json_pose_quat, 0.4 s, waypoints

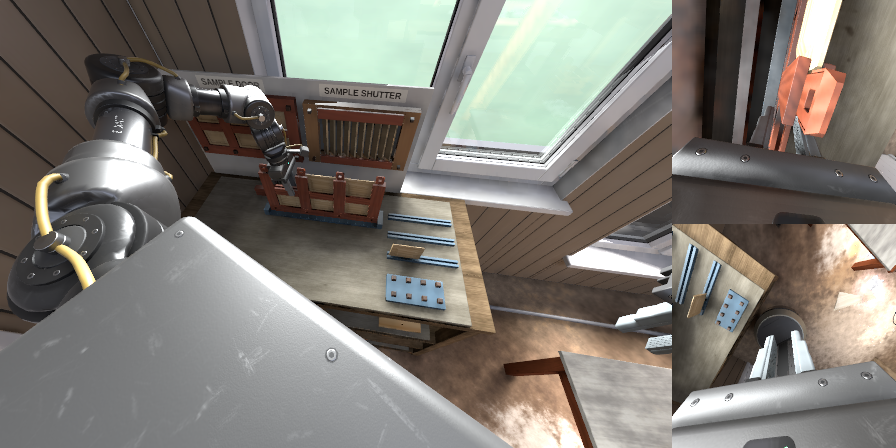R 380 -260 390, 0 0 -100, -29 -96 0, 22. L 485 480 143, 7 -19 -98, -90 -43 2, 28. Base. Head 34 54. Camera 110 41 708, 48 33 -81, 56 -83 0
{"right": {"position": [0.380, -0.260, 0.390], "rotation": [0.002, 0.989, -0.145, 0.001], "gripper": 0.022}, "left": {"position": [0.485, 0.480, 0.143], "rotation": [0.062, 0.841, -0.531, 0.079], "gripper": 0.028}, "base": [0.000, 0.000, 0.000], "head": [0.599, 0.948]}

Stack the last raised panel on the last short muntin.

{"right": {"position": [0.380, -0.259, 0.390]}, "left": {"position": [0.485, 0.481, 0.155], "rotation": [0.063, 0.841, -0.531, 0.079], "gripper": 0.038}, "head": [0.598, 0.948]}
